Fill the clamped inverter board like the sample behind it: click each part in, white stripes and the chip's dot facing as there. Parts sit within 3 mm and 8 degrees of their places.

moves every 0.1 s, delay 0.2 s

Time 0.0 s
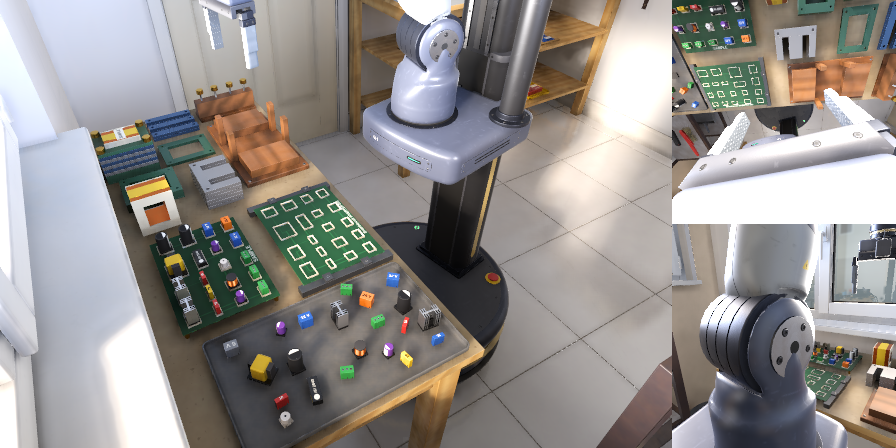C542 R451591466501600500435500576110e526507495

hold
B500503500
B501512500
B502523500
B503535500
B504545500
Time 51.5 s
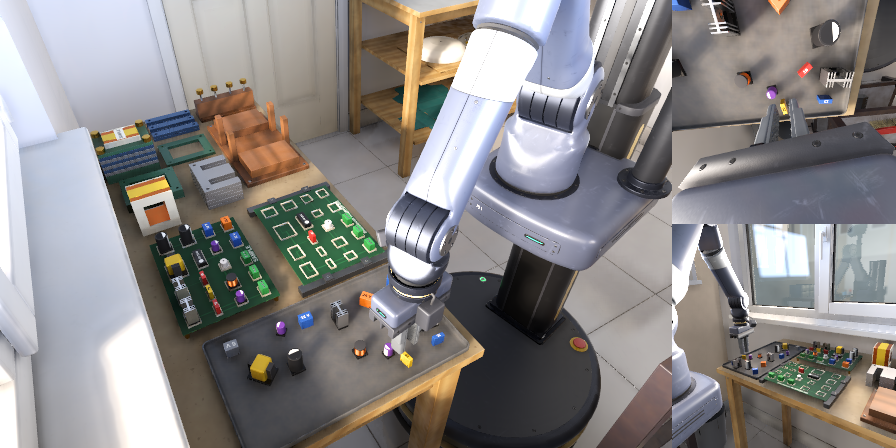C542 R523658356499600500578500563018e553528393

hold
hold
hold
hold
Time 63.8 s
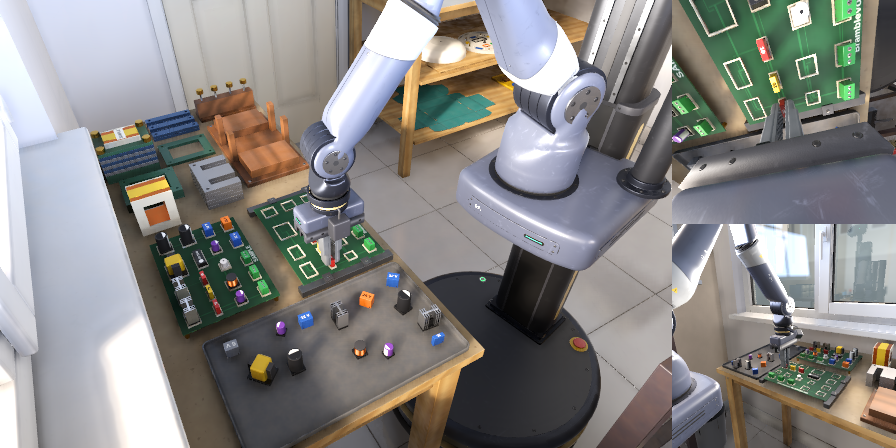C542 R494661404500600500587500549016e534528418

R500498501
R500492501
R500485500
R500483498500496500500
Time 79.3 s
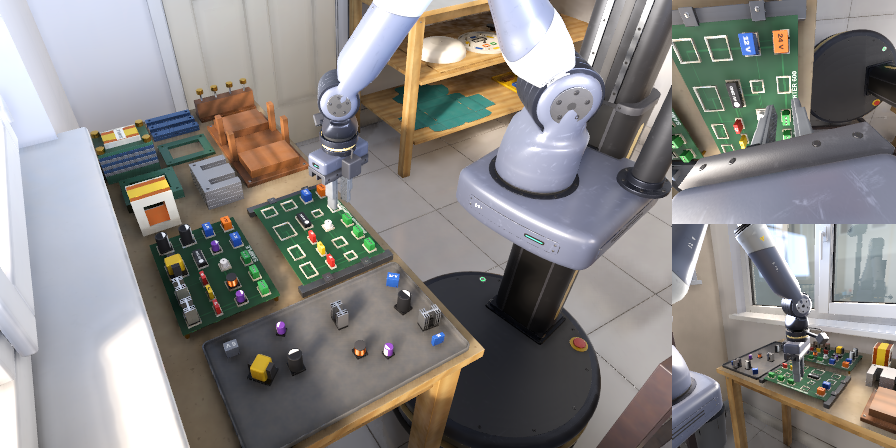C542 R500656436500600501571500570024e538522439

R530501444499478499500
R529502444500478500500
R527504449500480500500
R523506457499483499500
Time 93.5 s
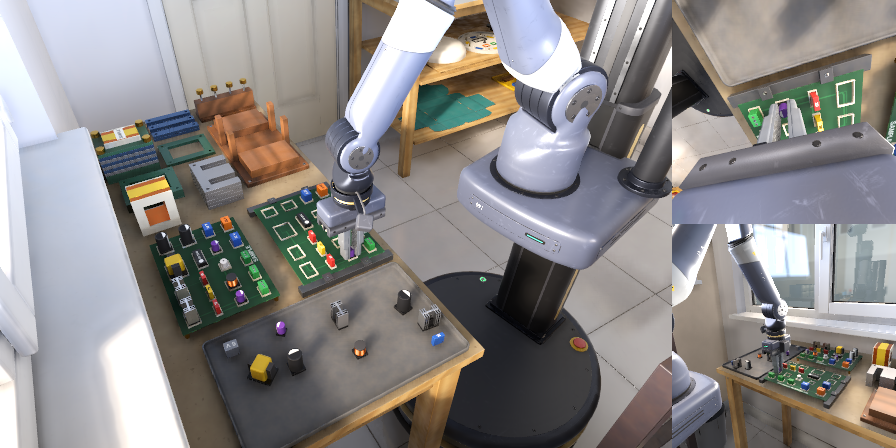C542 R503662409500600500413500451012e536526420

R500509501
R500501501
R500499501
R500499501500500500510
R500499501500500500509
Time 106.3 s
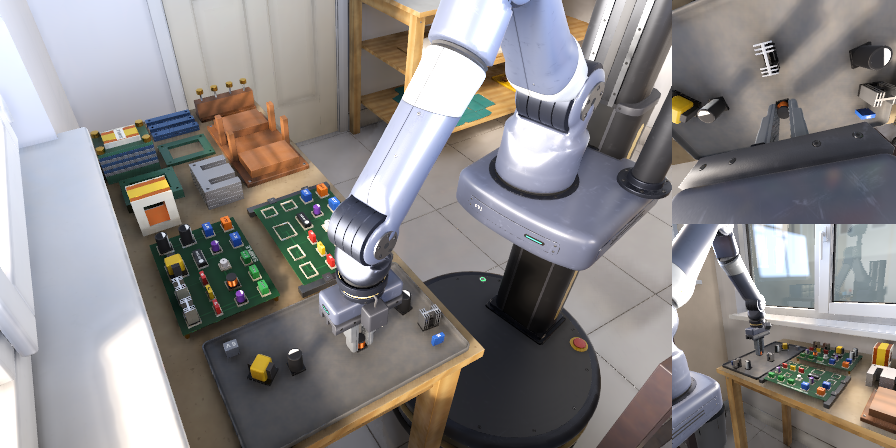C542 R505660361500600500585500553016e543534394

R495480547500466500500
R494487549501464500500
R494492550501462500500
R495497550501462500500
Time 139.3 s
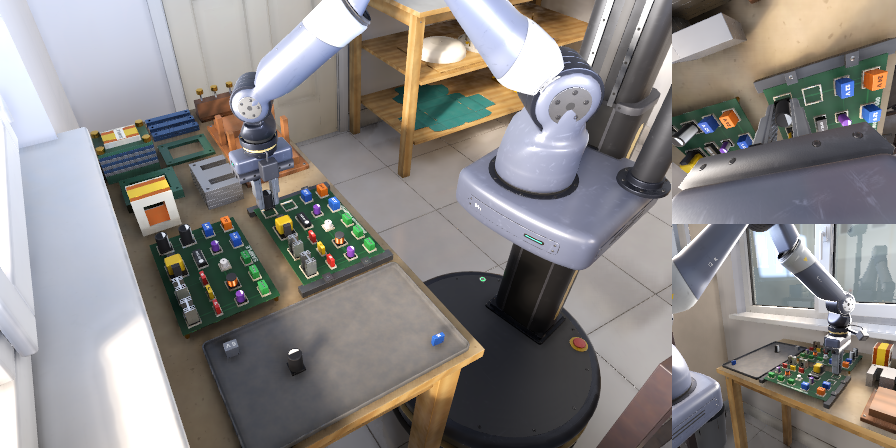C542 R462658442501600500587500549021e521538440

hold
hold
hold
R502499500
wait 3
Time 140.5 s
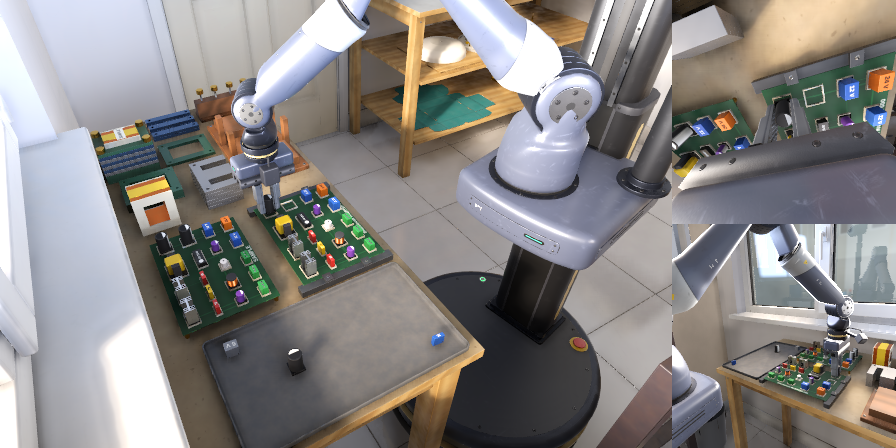C542 R462661441501600500587500549021e520539440

R501514500
R501518500
R501521500
hold
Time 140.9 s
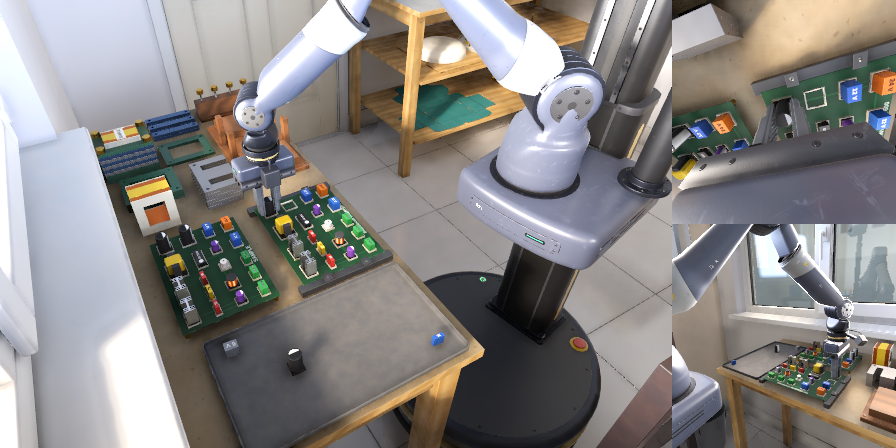C542 R462662441500600500587500549021e519540440

R501521500
R501521500
hold
R501519500
R501510500
R501501500
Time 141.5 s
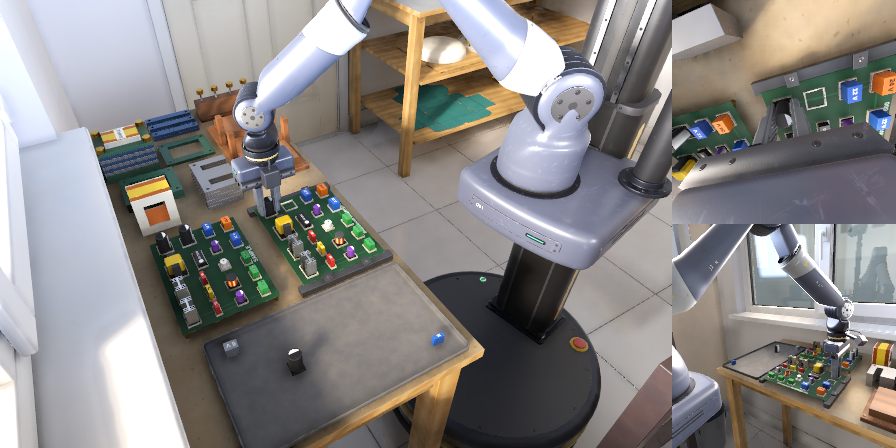C542 R462662441500600500587500549021e519540440

R501499500
R501499500500500500510
R501499500500500500508
hold
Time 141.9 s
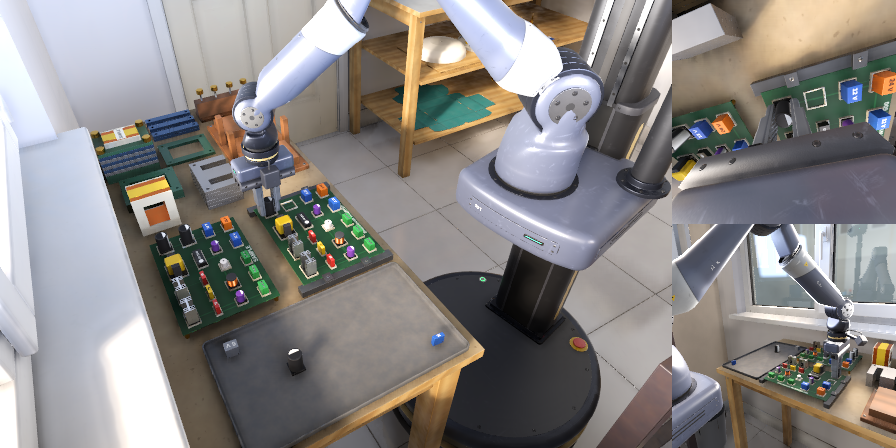C542 R462662441500600500587500549021e519540440

hold
R501498500
R501491500
R501482499
R501473497500499500500
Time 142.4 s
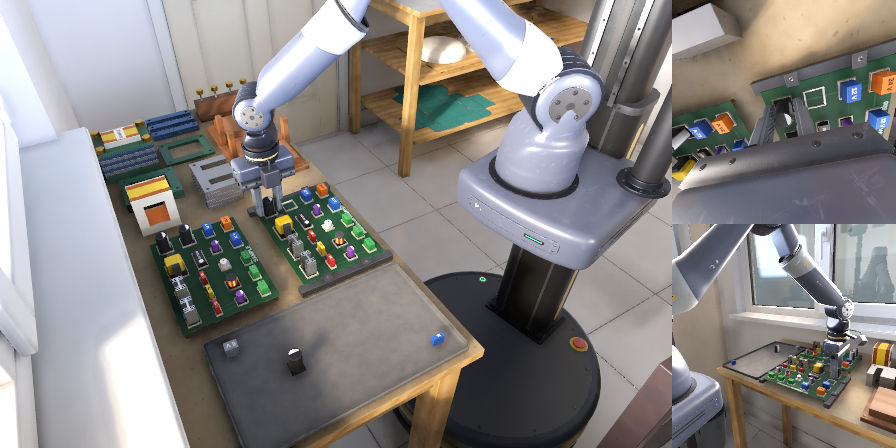C542 R462662441500600500587500549029e519540440

R502469492500496500504
R505469477500488500500
R509473460500480500500
R512480447500474500500
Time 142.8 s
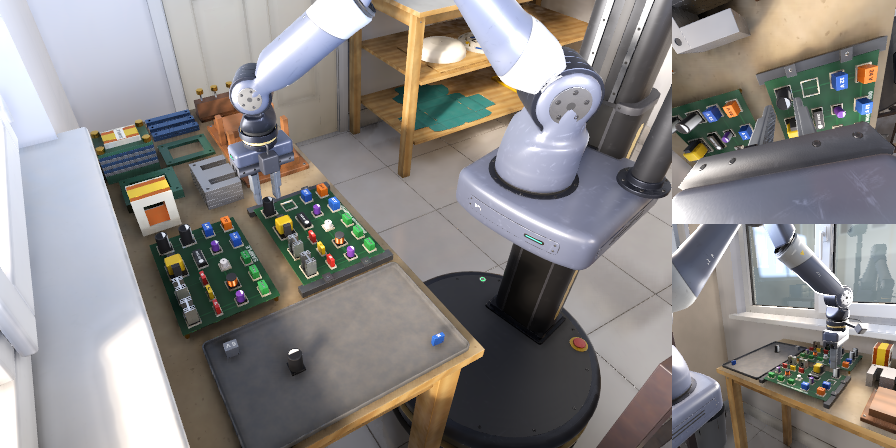C542 R463650439500600500584500553032e526532437

R514486441500471500500
R514491439500469500500
R513494439500469500500
R514497438500469500500
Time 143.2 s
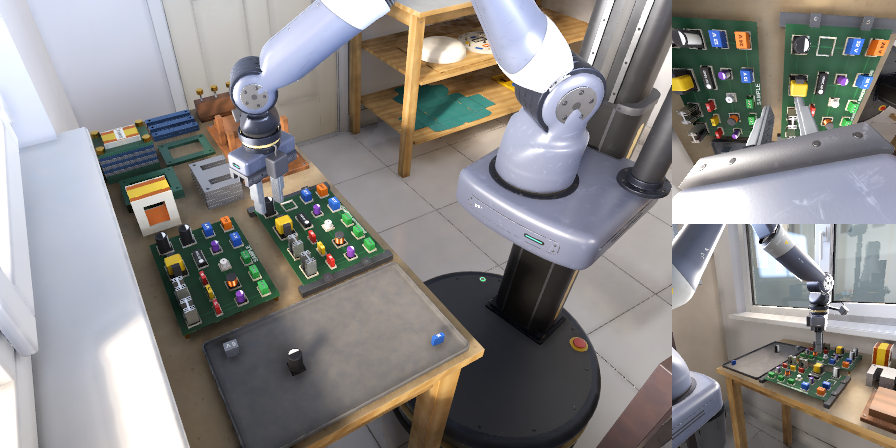C542 R467642418500600500562500579033e531528429

R514500438499469500500
R514503438499469500500
R513506438500470500500
R513510439500470500500
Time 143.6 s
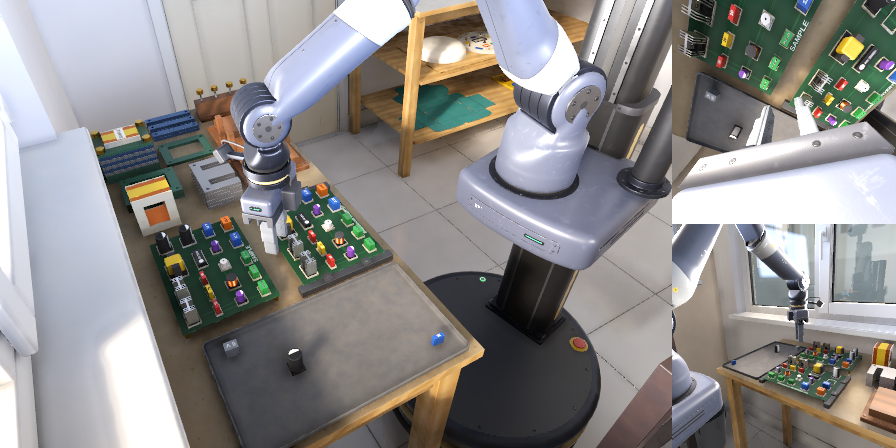C542 R473641392500600500519500598033e535528416

R513514442499471500500
R512519450499475500500
R509523459500479500500
R505520476500487500500
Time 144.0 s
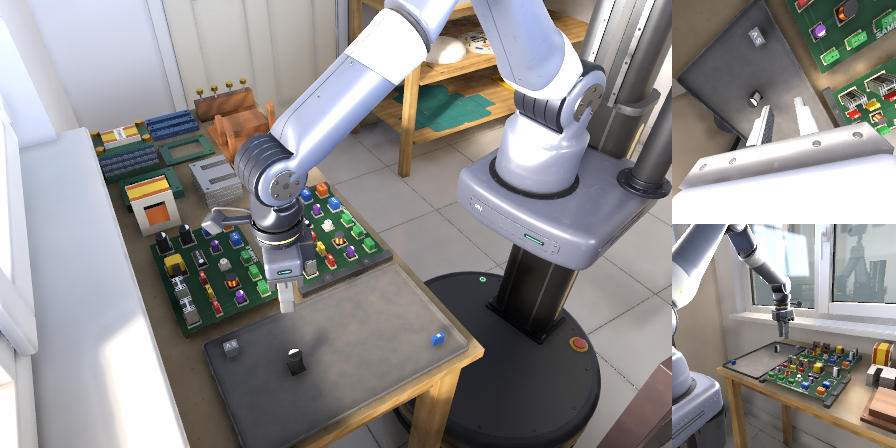C542 R478645365500600500474500597033e535534402

R503515490499495500500
R501508499499499500500
hold
R500500501
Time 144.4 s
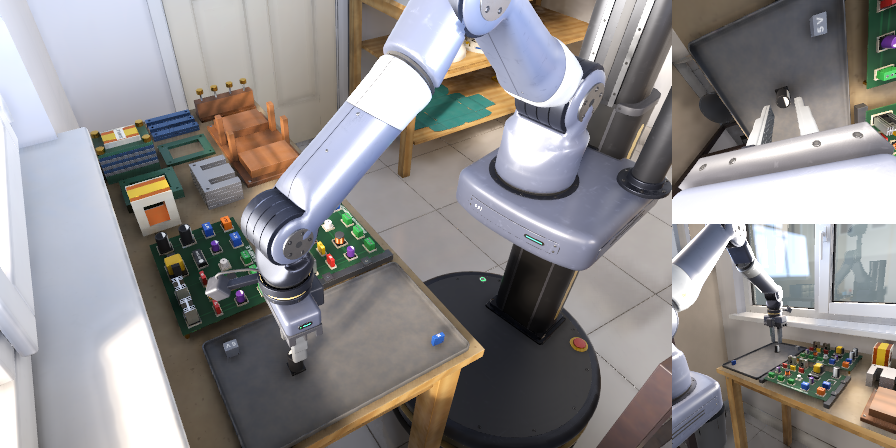C542 R481654353500600500455500589033e534542394

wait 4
R500499502
hold
hold
hold
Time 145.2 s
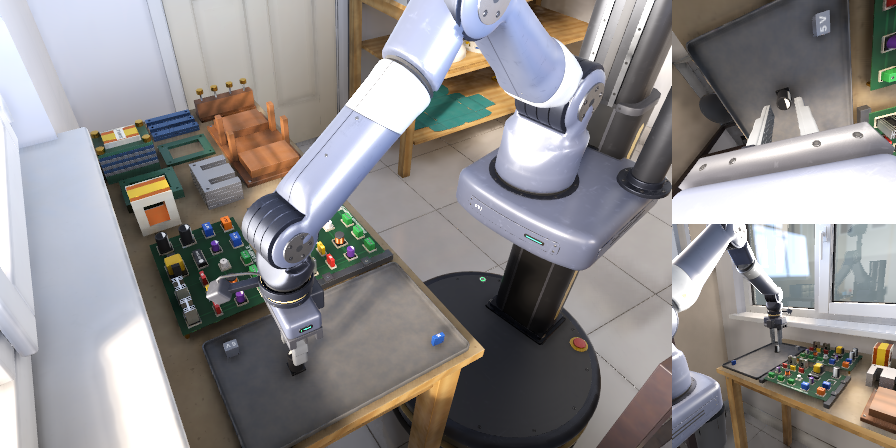C542 R481655353500600500455500589033e533542393

R501506501
R501512500
R500517500
R500517500
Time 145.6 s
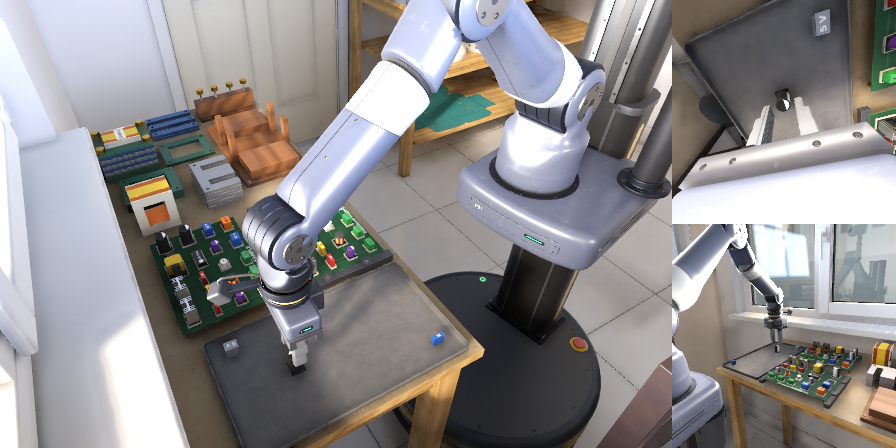C542 R481657353500600500455500589033e533543393

R501515501
R501509501500499500468
R500504501
hold
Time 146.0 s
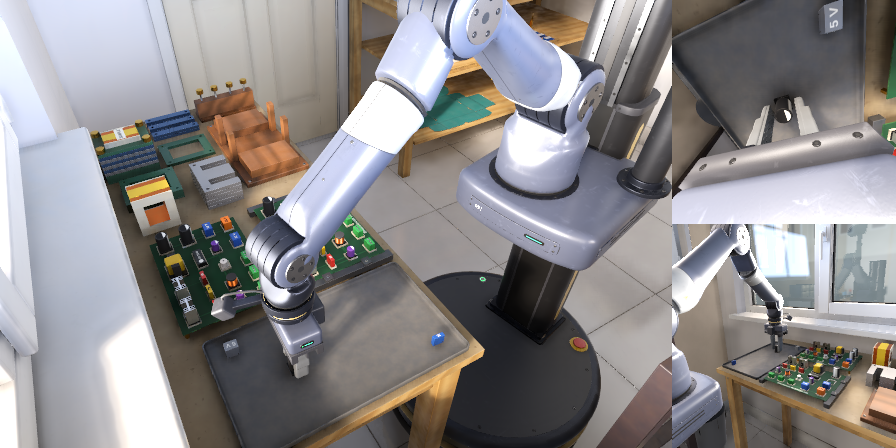C542 R481664353500600500454500589027e531548391

hold
R500498501
R500492504500502500500
R500483510500505500500
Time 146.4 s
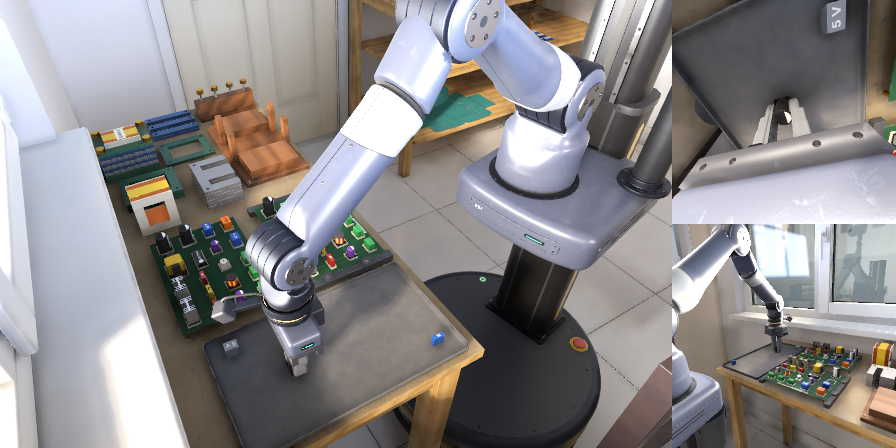C542 R481664353500600500454500589021e531548391

R498476526499512500500
R496473543500519500500
R495477555500525500500
R495483561500529500500
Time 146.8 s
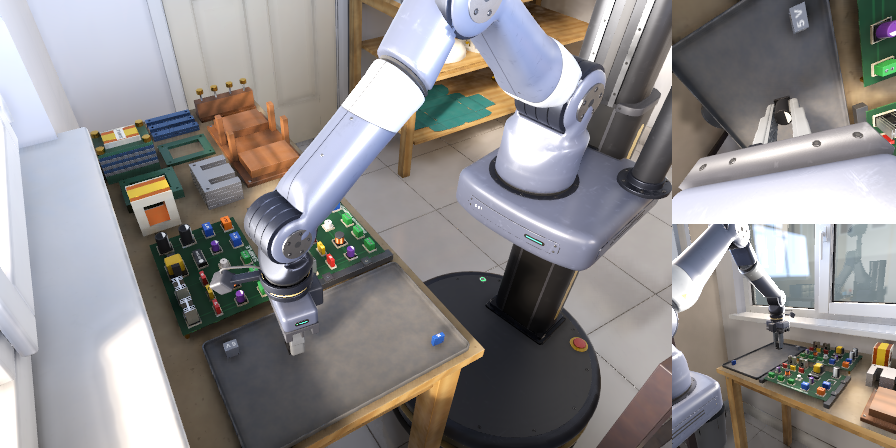C542 R480657361500600500466500594021e532542395

R495488564500530500500
R495491565500530500500
R495495565501530500500
R494497565501530500500
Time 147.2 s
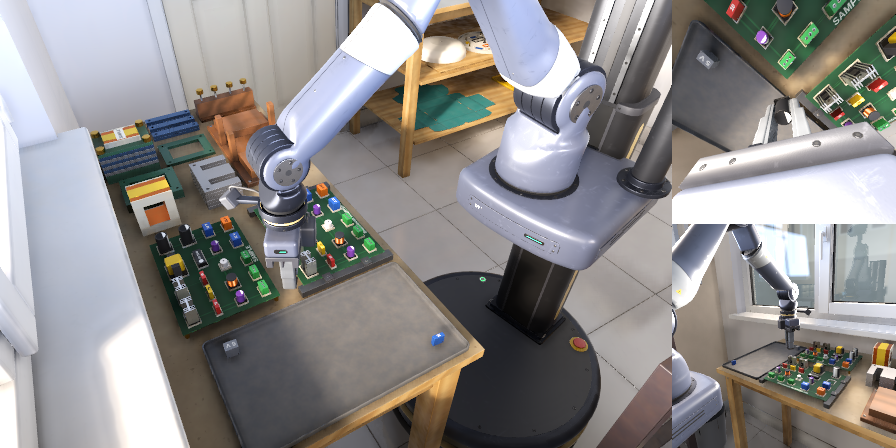C542 R477650390500600499513501599021e533531414

R494498564500530500500
R494499565500530500500
R494501565500530500500
R494504563501529500500
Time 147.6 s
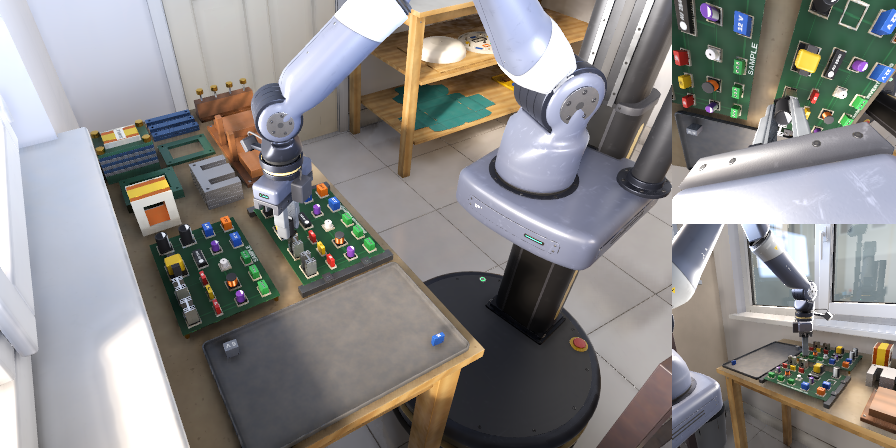C542 R475649418500600499556501583021e532528428

R495506556501526500500
R496507547501522500500
R497510532500515500500
R499513516500508500500
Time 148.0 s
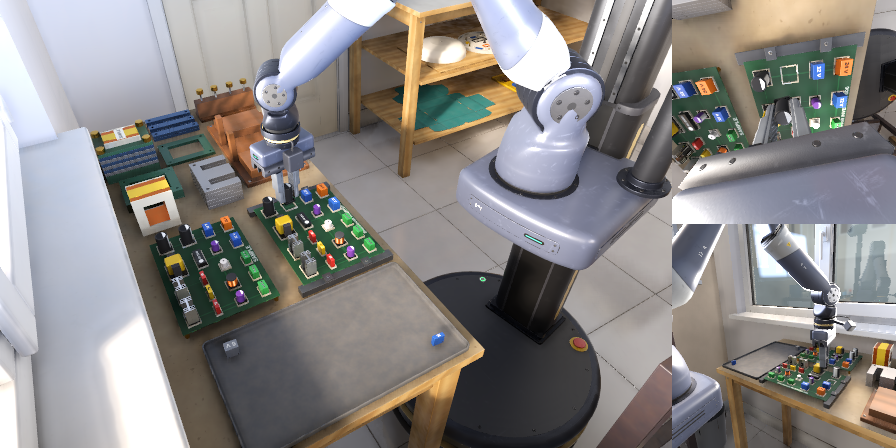C542 R472651443500600500584500555020e529529441

R500515506
R500515501
R501510500
hold
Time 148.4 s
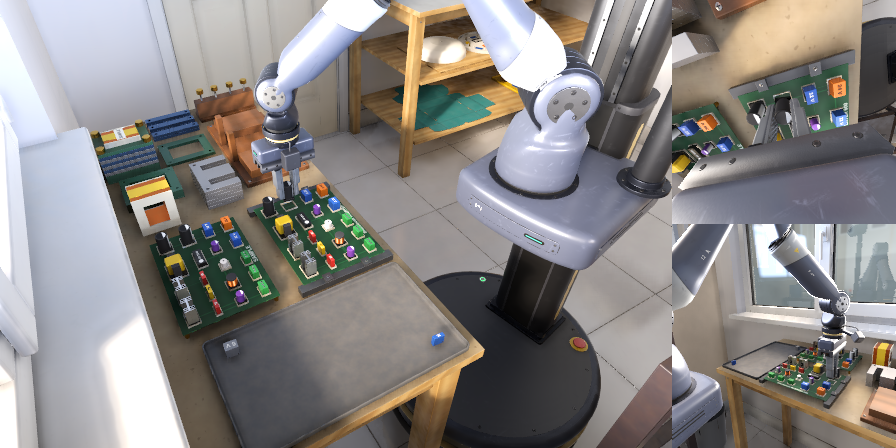C542 R472658447500600500587500549021e525533443

hold
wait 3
R500499499
hold
R501500499
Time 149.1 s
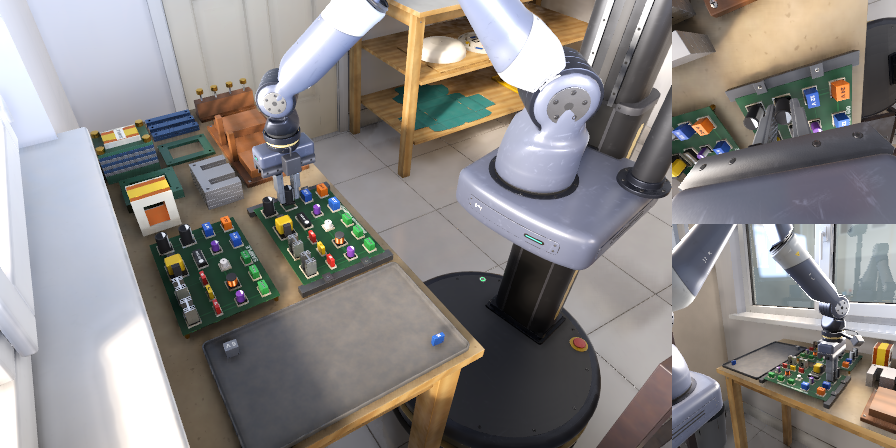C542 R472659447500600500587500549021e525533443

hold
hold
R501500500500496500500
R501500499500491500500
R501500499500489500500
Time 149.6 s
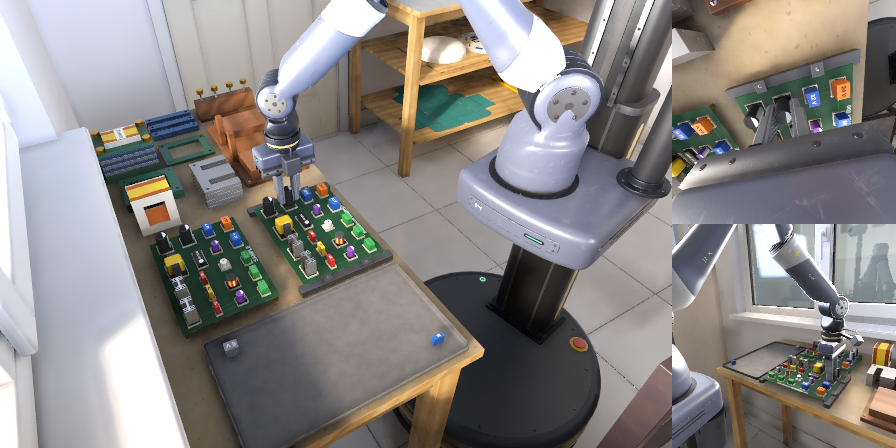C542 R472659447500600500586500551021e525533443

R501501499500490500500
R501503500500494500500
R500504500
R500505500
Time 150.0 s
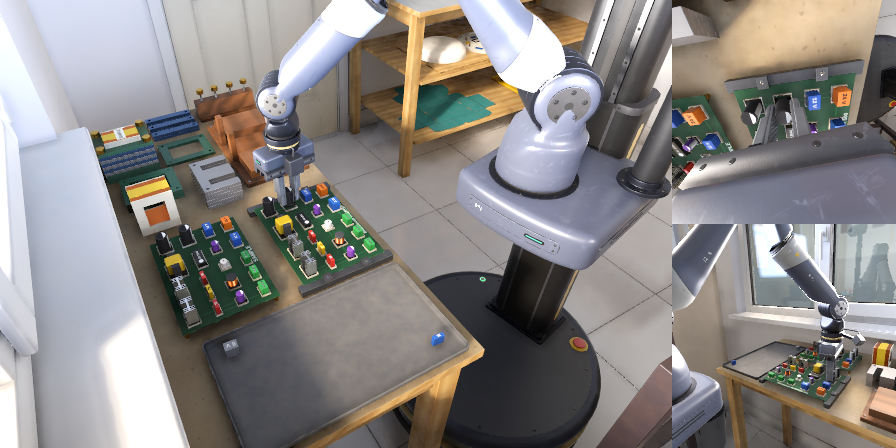C542 R472660446500600500579500562021e524534443

R500507500
R501510500
R501515500
R501518501
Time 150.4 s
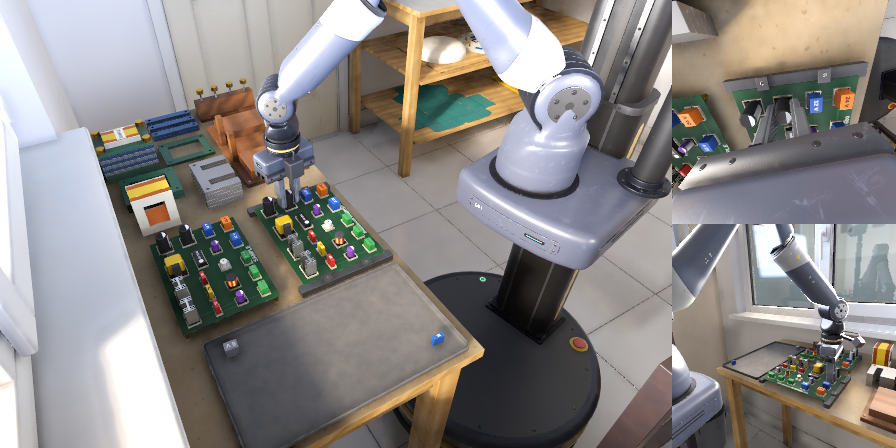C542 R472661446500600500578500562021e523535443

R501521501
R501522501
hold
R501520500
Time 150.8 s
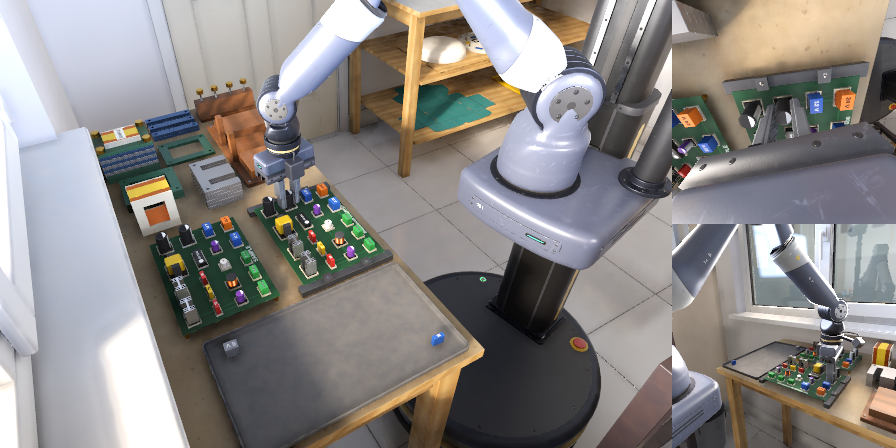C542 R472661446500600500578500562021e523535443

hold
R501518500
R501510500
R501501500
R501499500
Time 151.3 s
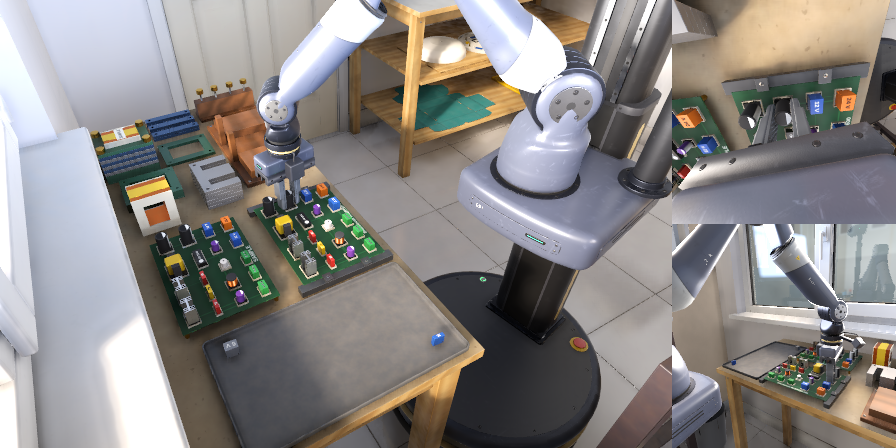C542 R472662446500600500578500562021e523535443

R501499500499500500510
R501499500500500500508
hold
hold
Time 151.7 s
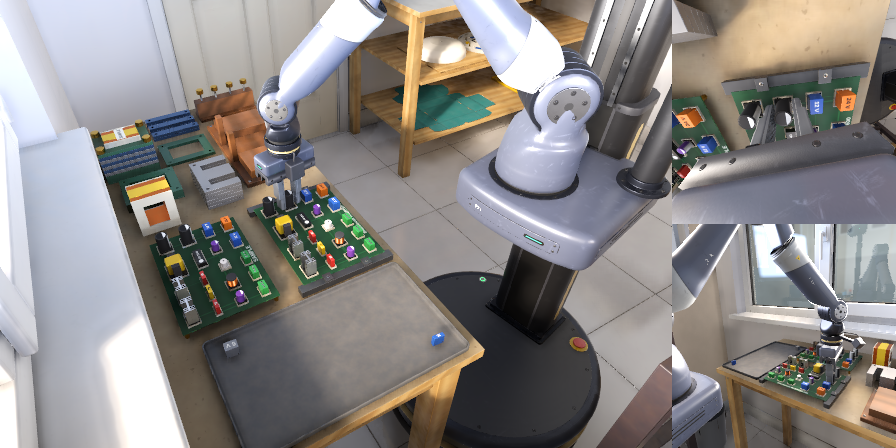C542 R472662446500600500578500562030e523535443

R500499500
R500493500
R501484500
R504470500
R507458500500500500526
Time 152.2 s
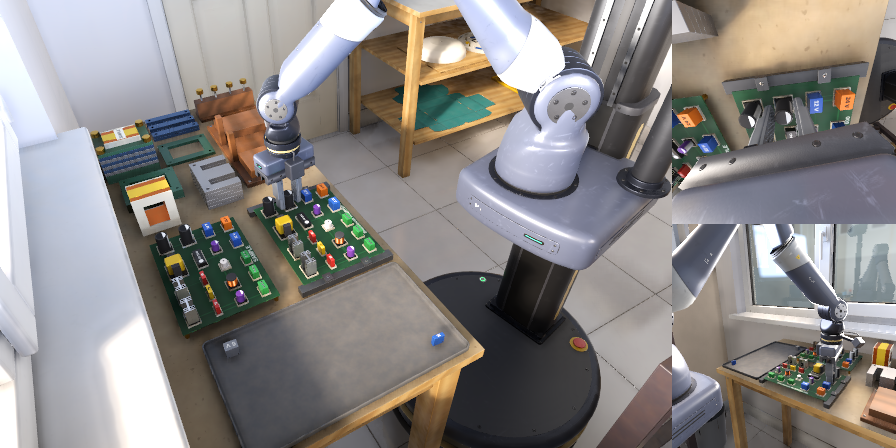C542 R472659446500600500578500562029e525533443

R514451499
R521451499
R526459498
R527470498
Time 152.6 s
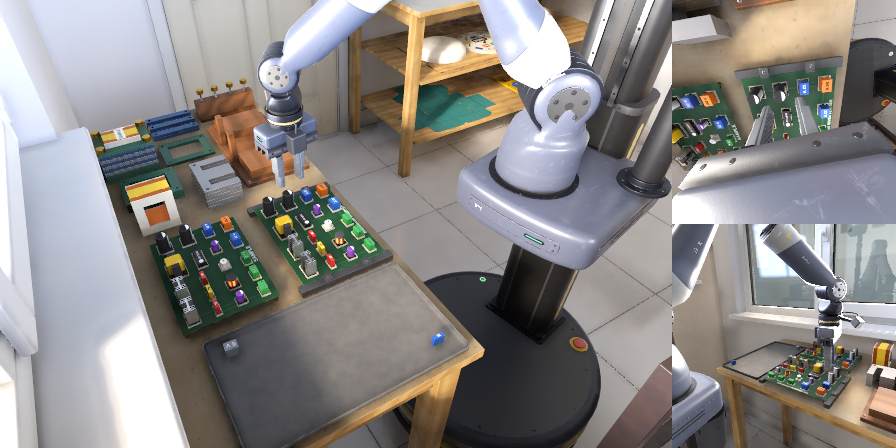C542 R476641446500600500578500562043e539521442

R522482499
R515491500
R507497500
hold
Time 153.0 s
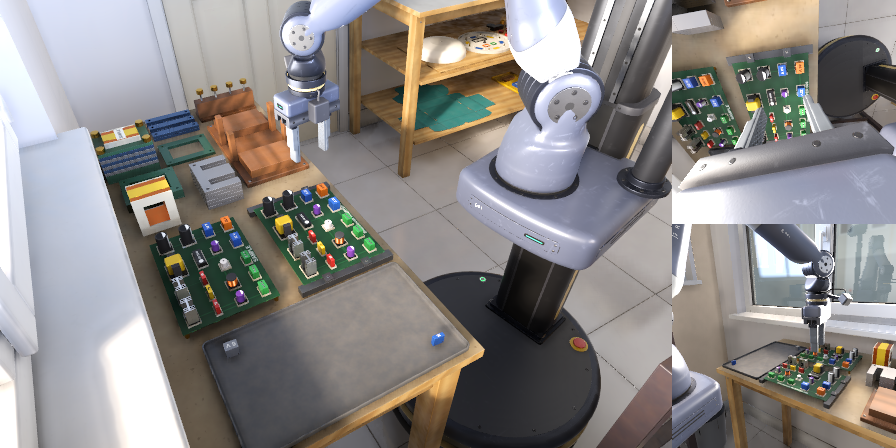C542 R486630446499600500578500562055e551514441

hold
hold
hold
hold
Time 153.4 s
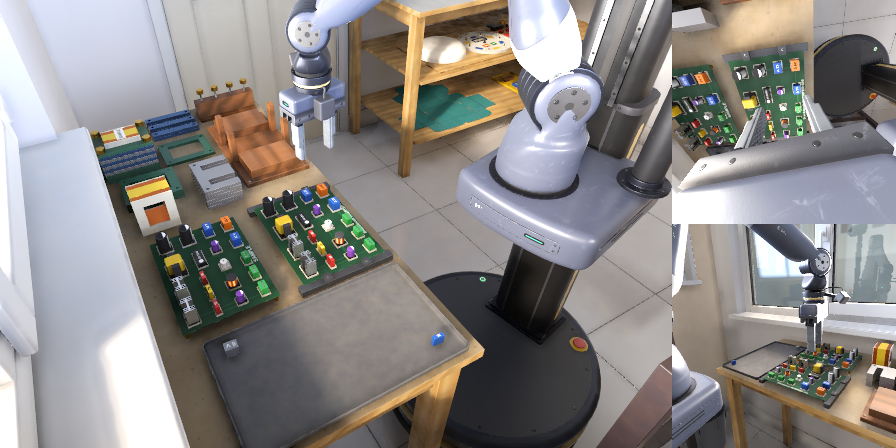C542 R487629445500600500578500562055e551514441

hold
hold
hold
hold
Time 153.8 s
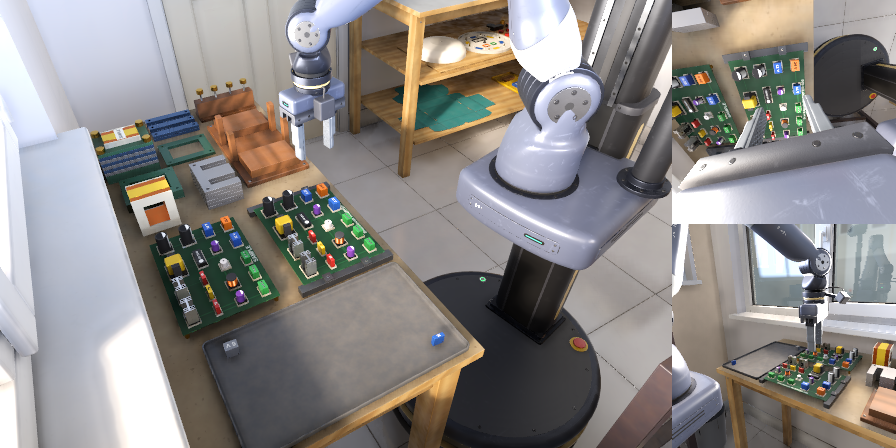C542 R487629445500600500578500562055e551514441

hold
hold
hold
hold
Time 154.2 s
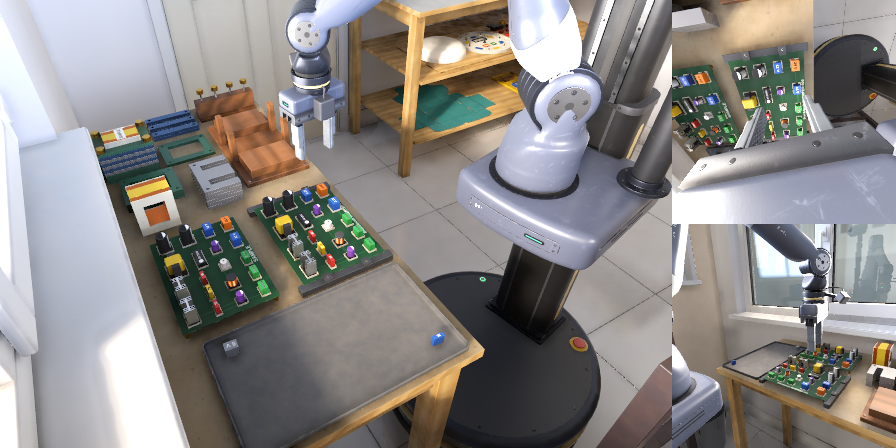C542 R487629445500600500578500562055e551514441

done
